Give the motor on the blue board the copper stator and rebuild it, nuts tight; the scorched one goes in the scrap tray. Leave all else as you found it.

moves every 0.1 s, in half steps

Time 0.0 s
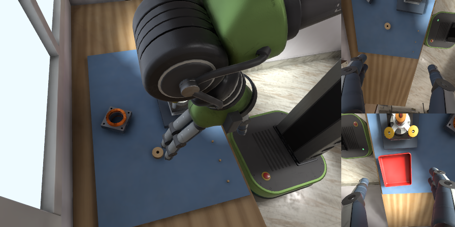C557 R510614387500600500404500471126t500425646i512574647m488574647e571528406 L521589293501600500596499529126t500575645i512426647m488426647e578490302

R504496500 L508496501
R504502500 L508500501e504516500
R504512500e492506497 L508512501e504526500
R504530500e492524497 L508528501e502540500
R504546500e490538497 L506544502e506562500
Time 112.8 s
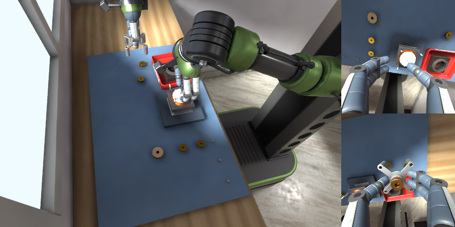C557 R478615394499600500481500598037t500473645i512527646m488526646e559575426 L515618343500600500464500593036t500527645i512474646m488474646e606582326

R595476402500496498500 L511508376500464500500t500495499i500504499m500504499
R597490400 L509524382500464500500t500500501i500501501m500502501
R599498400498496500500 L509552400498464500500t500498500i500503500m500503500
R599498402498496500500 L508580424498464500500t500501501i500500501m500500501
R598500402498494500500 L507604454498464500500
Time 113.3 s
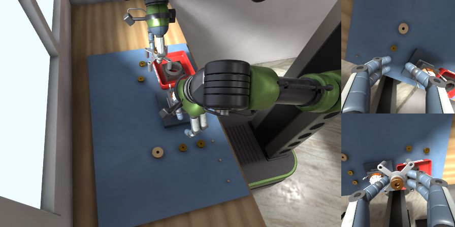C557 R498612373500600500478499598037t500473645i512527646m488526646e571579423 L516625320500600501441499581030t500524645i512477647m488477647e610583323

R596500404 L505614478498464500500
R584504414500496500500 L504606492498468500500
R570504430 L502588498498474502500
R545504457 L502554502498484502500
R523502479 L502528502
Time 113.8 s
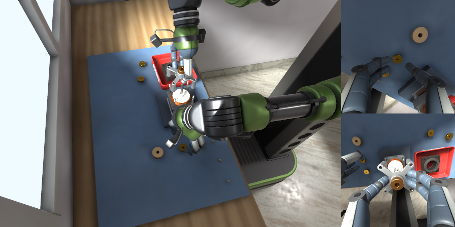C557 R514613357499600501476499597037t500473645i512527646m488526646e578581421 L517645317500600500425500566031t500525646i512476647m488476647e614583324

hold
hold
hold
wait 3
L502496502
hold
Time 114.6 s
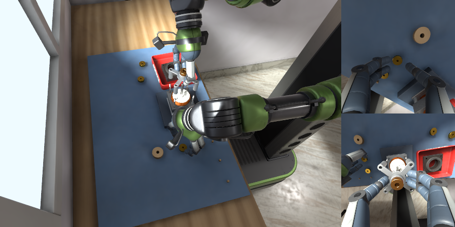C557 R515613356500600500476499597037t500473645i512527646m488526646e579581421 L517647317500600499424500566031t500525646i512476647m488476647e614583324

hold
hold
R502512502
R502526502500498500500
R502534502
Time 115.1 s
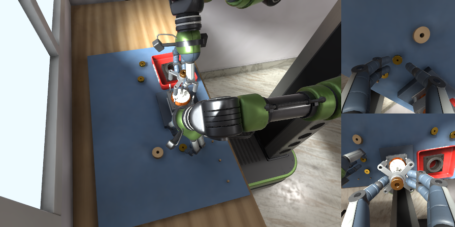C557 R515616356500600500476499597037t500473645i512527646m488526646e579581421 L517646317500600499424500566031t500525646i512476647m488476647e614583324

R502532502
R502526502
R502522502
R502518502
R502516500
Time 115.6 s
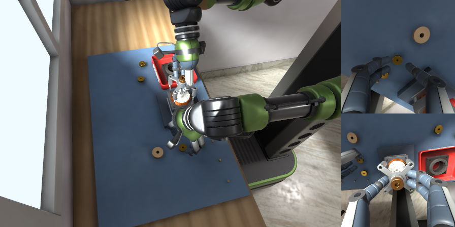C557 R515621356500600500475499597037t500473645i512527646m488526646e580581422 L517646317500600499424500566031t500525646i512476647m488476647e614583324

R502516500
R502516500
hold
hold
hold
hold
